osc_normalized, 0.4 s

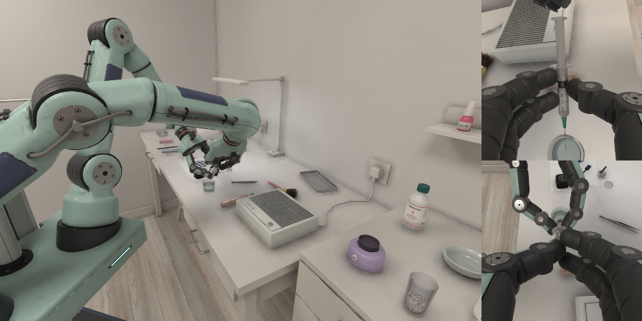R 382 436 941, -45 54 -71, 77 64 0, 0, tips 0 -7 175, 15 7 177, -15 7 177. L 324 496 873, 71 -33 -62, -56 -79 -23, 7, tips 0 16 176, 15 -13 178, -15 -14 178. Camera 673 -307 1273, -26 89 -38, 96 28 0

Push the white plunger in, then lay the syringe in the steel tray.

[-0.029, 0.027, -0.039, 0.000, 0.000, 0.000, 1.00, 0.000, 0.009, -0.001, 0.000, -0.009, -0.001, 0.000, -0.009, -0.001, 0.000, 0.000, 0.000, 0.000, 0.000, 0.000, 1.00, 0.000, 0.000, 0.000, 0.000, 0.000, 0.000, 0.000, 0.000, 0.000]
